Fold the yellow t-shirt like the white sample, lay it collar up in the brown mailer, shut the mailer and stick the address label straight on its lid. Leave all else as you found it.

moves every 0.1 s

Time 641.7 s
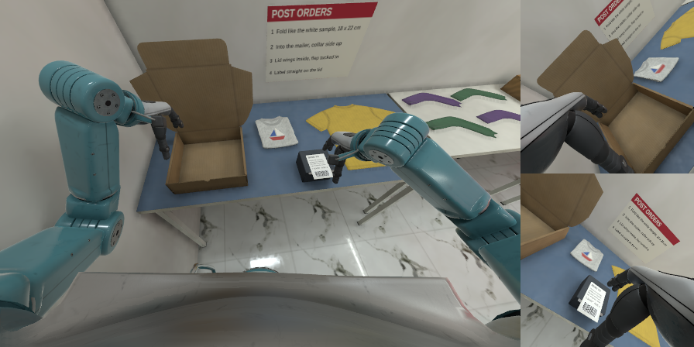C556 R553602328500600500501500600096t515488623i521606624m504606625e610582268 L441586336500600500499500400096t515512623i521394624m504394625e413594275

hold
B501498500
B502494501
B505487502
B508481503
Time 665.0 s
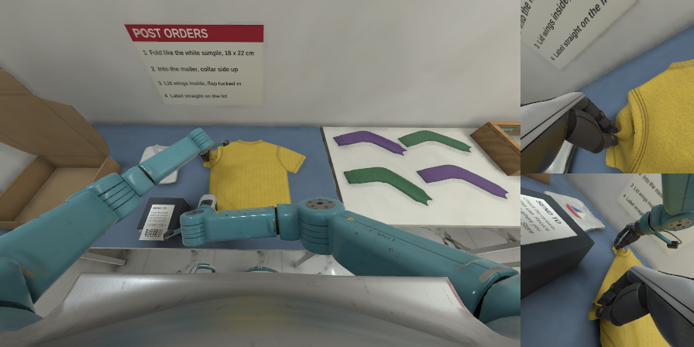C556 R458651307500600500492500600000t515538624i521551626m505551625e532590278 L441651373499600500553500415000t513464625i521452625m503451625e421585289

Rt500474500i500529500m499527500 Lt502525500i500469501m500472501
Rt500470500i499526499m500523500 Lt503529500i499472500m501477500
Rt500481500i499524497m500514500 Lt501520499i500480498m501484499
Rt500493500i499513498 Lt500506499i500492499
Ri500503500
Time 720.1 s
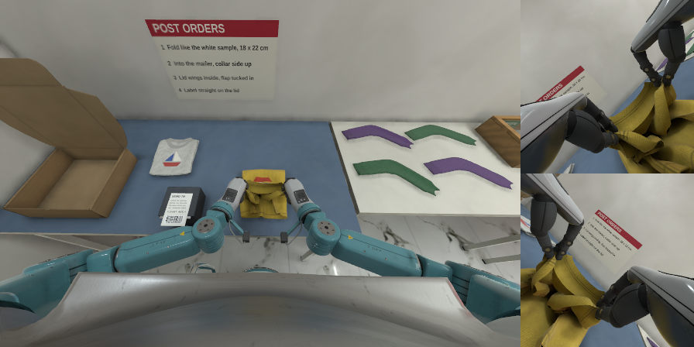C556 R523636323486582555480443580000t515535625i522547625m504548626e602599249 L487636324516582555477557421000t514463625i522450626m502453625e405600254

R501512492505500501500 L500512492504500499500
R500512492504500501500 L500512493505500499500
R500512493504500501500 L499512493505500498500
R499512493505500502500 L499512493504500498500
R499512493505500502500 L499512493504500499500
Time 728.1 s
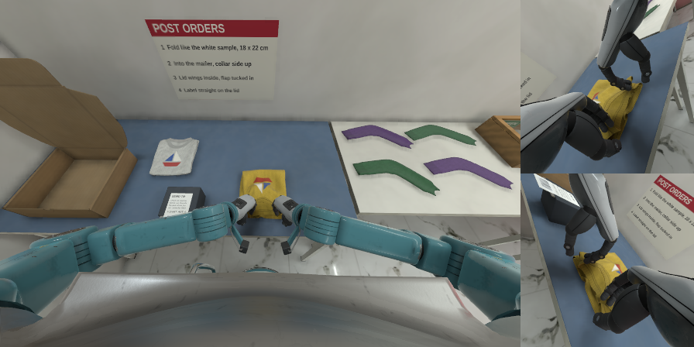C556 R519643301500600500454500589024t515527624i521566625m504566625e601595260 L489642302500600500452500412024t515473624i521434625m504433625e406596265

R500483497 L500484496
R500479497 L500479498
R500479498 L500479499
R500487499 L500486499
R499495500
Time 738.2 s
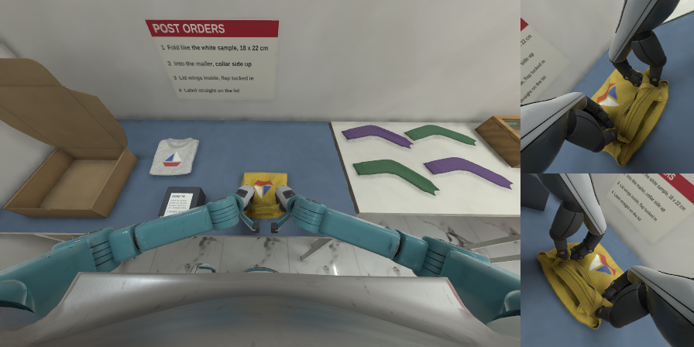C556 R520650315499600505476495597006t516537624i521557626m504557625e595599261 L490650316502600505472505404001t517458623i521440624m505443625e412600265

R501491501502499500500 L499491501502501500500i499518493
R501488502502499500500 L499488502502501500500
R501487502502499501500i498474487 L500487502502501499500
R500487502502499501500 L500487502502501499500t502470484
R500487502502499500500 L500488502502501499500m500514494
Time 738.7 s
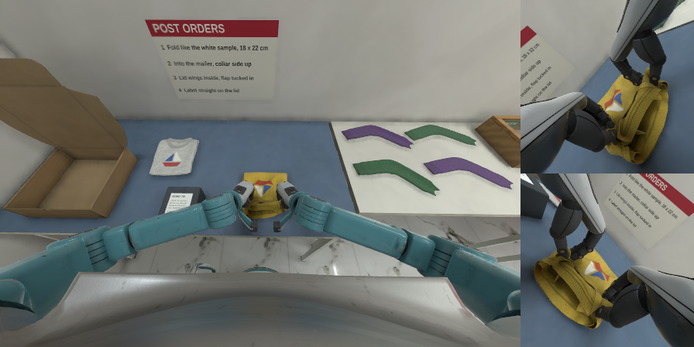C556 R520644316498600509474491596005t516537624i521557626m504557625e596598261 L489644317503600509470509405001t517458623i521441624m505443625e411599265

R500487502503499500500 L500488502503501500500
R500488502503499501500 L500488502503501500500
R500488501502499501500 L500488502i498519492m500514493
L500493501501500499500
R500497501 Lt503470484
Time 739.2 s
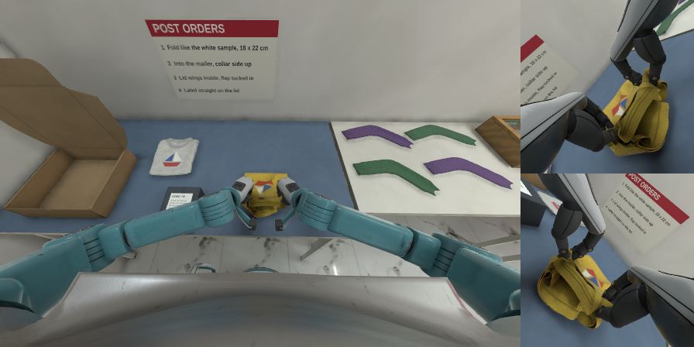C556 R520639317497599512473488595005t516537624i520557626m504557625e598597261 L489639317504599512470513406000t516457623i518441624m503444626e410598266

L500500500m502514493
R500500500
hold
hold
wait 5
R500491504502500501500 L499491504502500500500
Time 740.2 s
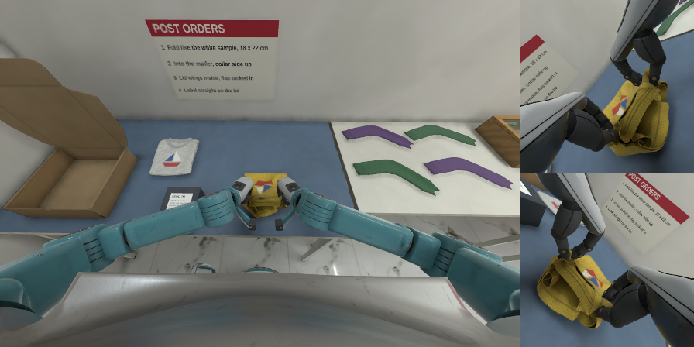C556 R520639317497599512473488595005t516537624i520557626m504557625e598597261 L489638318504599512470513406000t517457623i517441624m504444626e410598266

R501483508504500501500 L499483508504500499500
R501479510505500501500e504494508 L499479510504500499500e496494509
R501479510505500501500 L499480510504500499500
R501479510505500501500 L500479510504500498500
R500480510505500502500 L500480510504500498500
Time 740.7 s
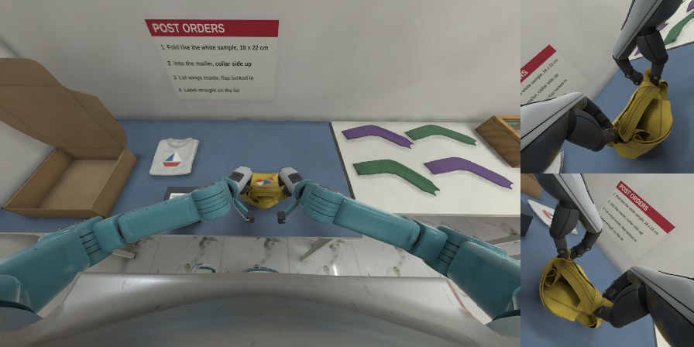C556 R521628322495598520473479594005t516537624i520557626m504557625e599594264 L489628322506598519470520407000t517457623i517441624m504444626e408595269

R500481511505500502500 L500481511505500499500
R501482511504500501500 L500482511505500499500
R501483511504500501500 L500483511504500499500
R501483512504500501500 L500483511503500499500
R501483512504500501500 L500483512503500499500
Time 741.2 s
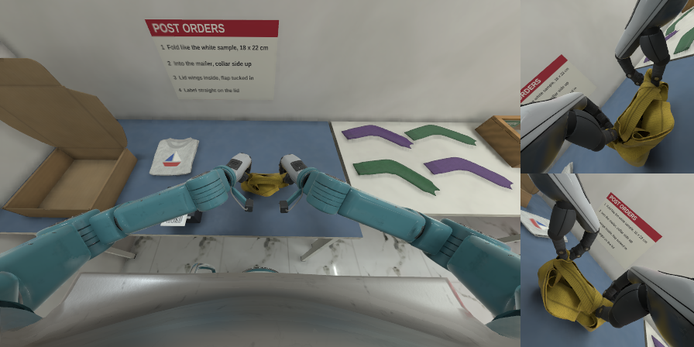C556 R521619328492596527474472592005t516537624i520557626m504557625e600592267 L489619329508596526470528409000t517457623i517441624m504444626e409593273

R500483512503500501500 L500483512503500499500
R500484512503500501500 L500484512503500499500e499492509
R500485512503500501500 L500485513503500499500
R500485513504500501500 L500485513504500499500
R500486513504500501500 L500486513504500498500
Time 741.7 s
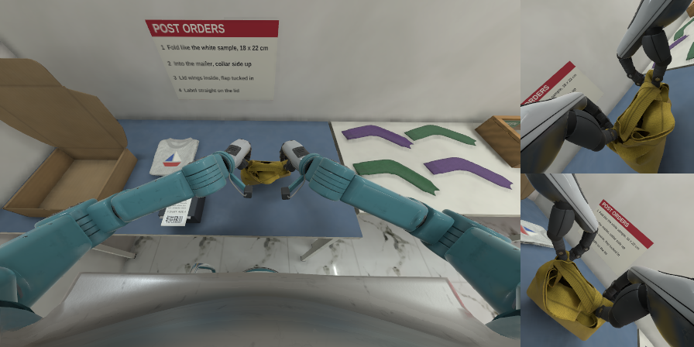C556 R521610335491594533474466590005t516537624i520557626m504557625e599590271 L489610335510594532471533410000t517457623i517441624m504444626e409590277

R501486513503500501500e501493509 L500486513503500499500
R500487512503500501500 L500488513503500499500
R500492508 L500492508
R500497503
hold
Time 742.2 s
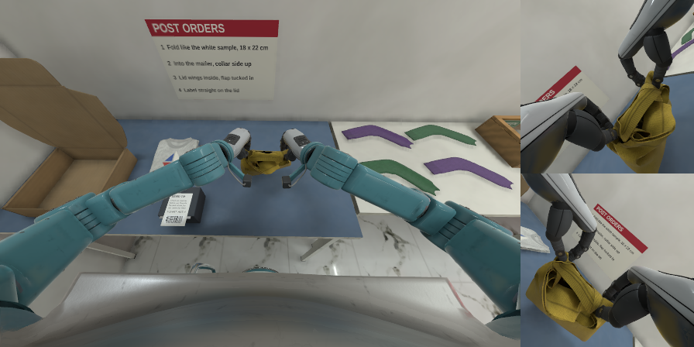C556 R521605340489593536474462589005t516537624i520557626m504557625e599587274 L489605340511593536471537412000t517457623i517441624m504444626e409588279

hold
hold
hold
L500500500
hold
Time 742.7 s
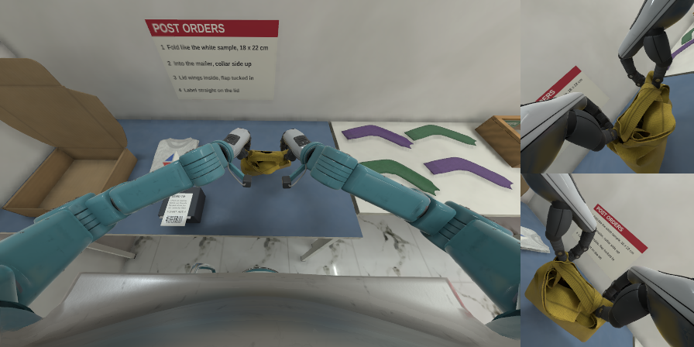C556 R521605340489593536474462589005t516537624i520557626m504557625e599588274 L489605340511593536471537412000t517457623i517441624m504444626e409588279

hold
hold
hold
hold
hold
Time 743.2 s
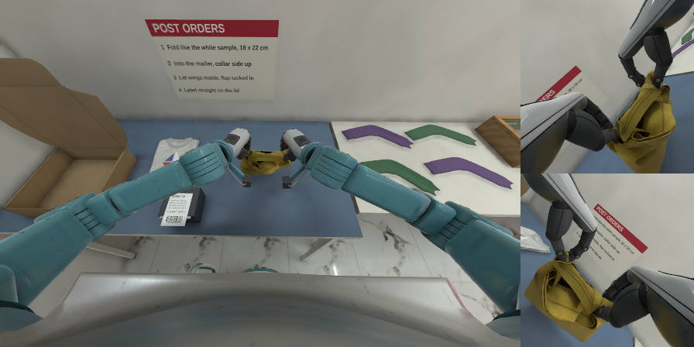C556 R521605340489593536474462589005t516537624i520557626m504557625e599588274 L489605340511593536471537412000t517457623i517441624m504444626e409588279

hold
hold
hold
hold
R500490501502500500500 L500490501502500500500
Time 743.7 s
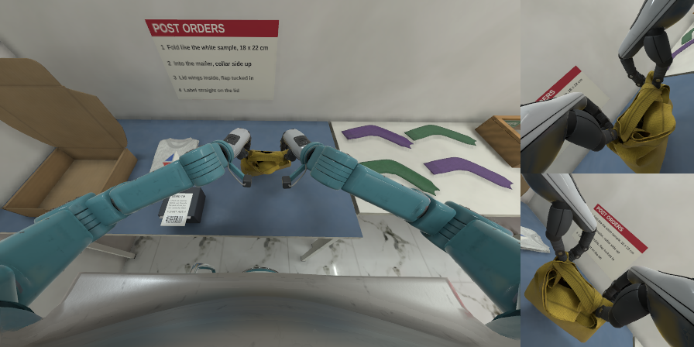C556 R521605340489593536474462589005t516537624i520557626m504557625e599588274 L489605340511593536471537412000t517457623i517441624m504444626e409588279

R500480502503500501500 L500480502503500499500
R500474502503500501500 L500475502503500499500
R500474503503500501500 L500475502503500499500
R501474503504500501500 L499475503504500499500e499490509
R500475502504500501500 L500475503504500499500
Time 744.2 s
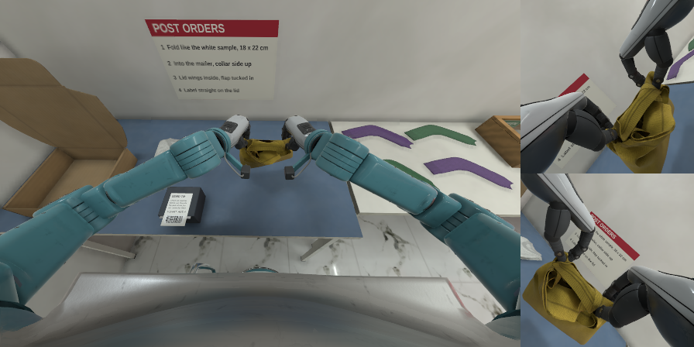C556 R521593341488590541475457587005t516537624i520557626m504557625e599585277 L489593342513590541472543414000t517457623i517441624m504444626e409585282

R501475503503500501500 L499475503503500499500
R500477502503500501500e500490509 L500477502503500498500
R500485502 L500485501502500499500
hold
hold
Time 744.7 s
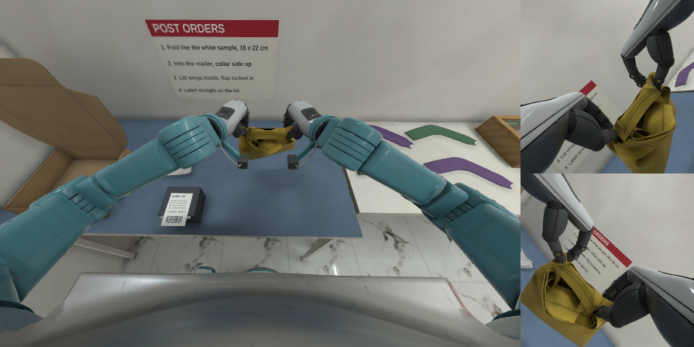C556 R521584342487588545475453585005t516537624i520557626m504557625e599581281 L489584343514588545473547416000t517456623i517441624m504444626e410582286

hold
Le502504498
Le507512493
Le513519489
Le515520488
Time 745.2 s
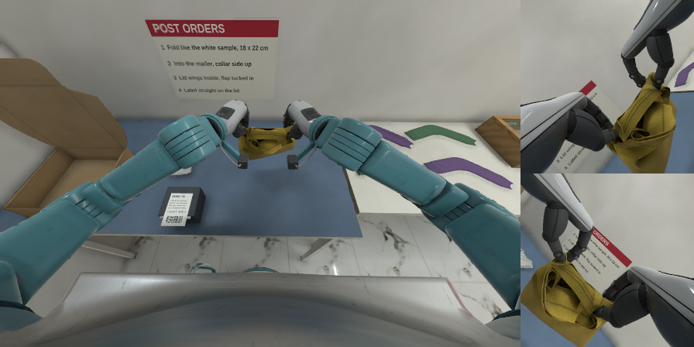C556 R521584342487588545475453585005t516537624i520557626m504557625e599581281 L489584343515588545473547416000t517456623i517441624m504444626e412587283

hold
hold
hold
B500501500
B501505503
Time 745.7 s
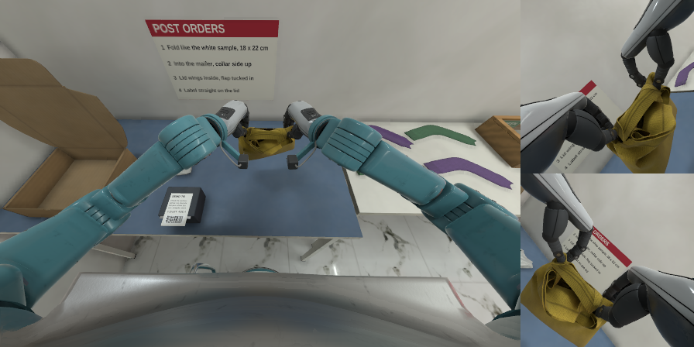C556 R521584342487588545475453585005t516537624i520557626m504557625e599581281 L489584343514588545473547416000t517456623i517441624m504444626e414589281

B503513507
B505523511
B507533515
B509541519
B510547523
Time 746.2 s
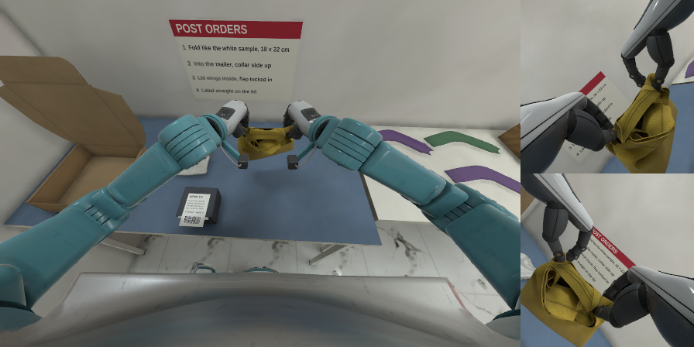C556 R521584342487588545476453585005t516537624i520557626m504557625e599581281 L489584343514588545473547416000t517456623i517441624m504444626e414589281

B511553526
B512558528
B513562530
B513565531
B513566531
